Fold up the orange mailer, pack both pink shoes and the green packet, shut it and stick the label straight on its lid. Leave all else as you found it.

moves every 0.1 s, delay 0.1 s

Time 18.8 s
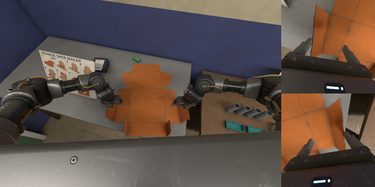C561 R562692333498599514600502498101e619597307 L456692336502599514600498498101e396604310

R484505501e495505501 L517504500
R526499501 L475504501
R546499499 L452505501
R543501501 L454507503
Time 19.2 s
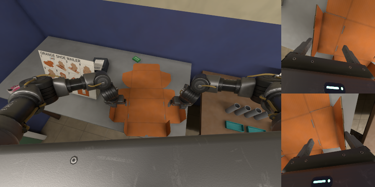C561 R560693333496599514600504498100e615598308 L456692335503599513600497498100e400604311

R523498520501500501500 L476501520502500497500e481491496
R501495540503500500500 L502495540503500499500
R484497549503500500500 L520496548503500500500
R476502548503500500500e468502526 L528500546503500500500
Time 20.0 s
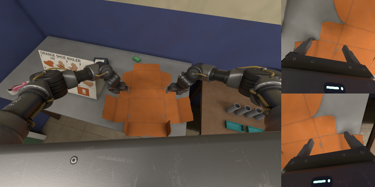C561 R557696362495598521600506498100e607597315 L462696364506598521600494498100e410601316

R496539506504500499500 L506538506504500500500
R500530502504500499500 L502529502504500500500
R501520499 L499520500
R500513498 L499514498
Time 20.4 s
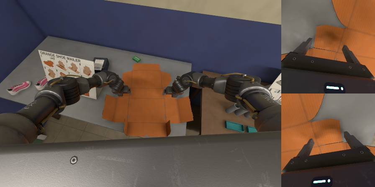C561 R555712364496596526600505498100e596607314 L464712366506597525600494497100e422610313

R500508499 L500508499
hold
hold
R496502501 L505502500
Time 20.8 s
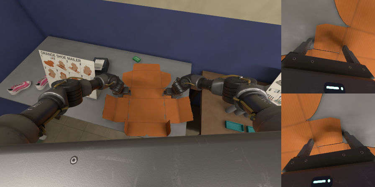C561 R555714365496596526600504498100e595608314 L464713367506596526600495497100e423611313

R492501501 L509501500
R492499501 L510499500
R495496501 L505496501
R496490500500500502500 L504490500e494494504
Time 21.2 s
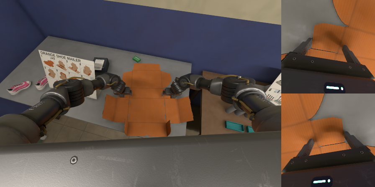C561 R554713364497596526600504498101e594608314 L466713366505597525600496498101e425611313

R494483500 L505483499e491490506
R491477500 L508477499
R491477500 L510477500
R498492499 L503492500
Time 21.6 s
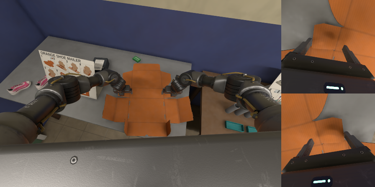C561 R552706365497596526600504498101e597605315 L467706367505597526600496498101e422607315

R506510500e501502499 L495510500
R508522499e496507497 L492522500
R505523500 L494523500
R499515499 L500515499
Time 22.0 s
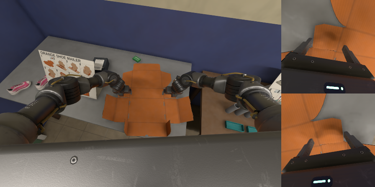C561 R554711364496596526600505498100e597605314 L465711366506597525600495497100e422608314

R495503499 L505503499
R494490500 L507490499
R493480500 L508480500
R487471501500500502500 L513471500500500498500
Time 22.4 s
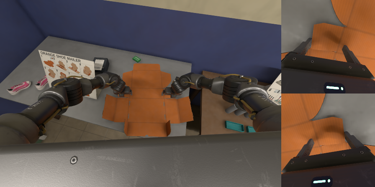C561 R553711364496596526600505498101e595607314 L466711366505597525600495498101e424610313

R482467501500500505500 L518467499500500495500e487486508
R474466501500499508500 L525466499500500492500
R469469500500499510484e506489505 L531469499500501490484
R468475500500500512500e505493503 L532475500499501488500
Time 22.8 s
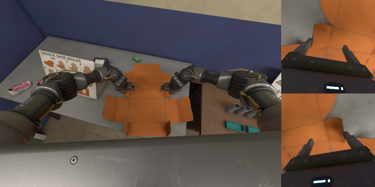C561 R545697365489596526599512498100e599602316 L474697366512596526599488498100e419604316

R468482501500500514468e504498499 L532482500499500486471
R468492501500499515500 L532491500500500485500
R469501500501500514470 L531501499500500486479
R473511500501500513500 L527512499500500487500
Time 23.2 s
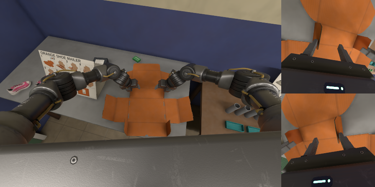C561 R532691365470592526595531498062e600601316 L488691366531592525595469498061e418604316

R477520500500500512480 L523520499500500488480
R484528500500500509500 L516527499500500491500
R488531500501500506493 L512530500500500494493
R494529500501500503500 L506529500500500497500
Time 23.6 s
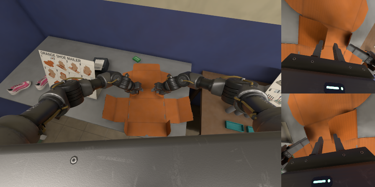C561 R522702365456586527589546498030e594611311 L497702366545586524589454498030e426613311

R496524499 L503525499
R499512500500500500500 L501513499
R501500500 L499500500
R504485500500500498500e510489506 L496485500500500502500e484493506
